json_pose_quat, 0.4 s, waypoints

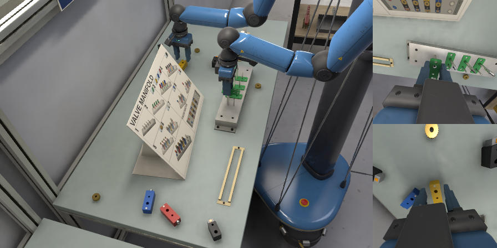R 403 -491 49, 0 0 -100, -64 77 0, 45. L 381 -120 120, 0 0 -100, -69 -72 0, 28. Base. Camera 866 688 953, -24 -64 -73, -90 43 -9
{"right": {"position": [0.403, -0.491, 0.049], "rotation": [0.002, 0.341, -0.940, 0.000], "gripper": 0.045}, "left": {"position": [0.381, -0.120, 0.120], "rotation": [0.000, -0.927, 0.374, -0.001], "gripper": 0.028}, "base": [0.000, 0.000, 0.000]}

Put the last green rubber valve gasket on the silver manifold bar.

{"left": {"position": [0.380, -0.120, 0.099], "rotation": [-0.003, -0.929, 0.371, -0.003], "gripper": 0.000}}
